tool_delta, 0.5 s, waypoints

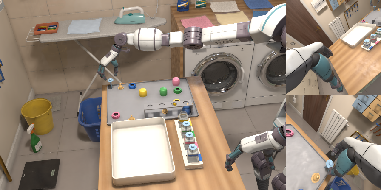R -288 1155 1763, 0 100 -1, -92 0 -39, 50, tips 22 23 154, 34 93 155, 9 93 154. L 324 916 772, 0 100 -1, 99 0 -13, 119, tips 21 14 152, 30 -130 154, 6 -130 154. Base. Camera 1268, -4 60 80, 100 6 0

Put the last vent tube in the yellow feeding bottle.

R500500528500498499500t500500500i500500500m500500500 L500500500 B500500500
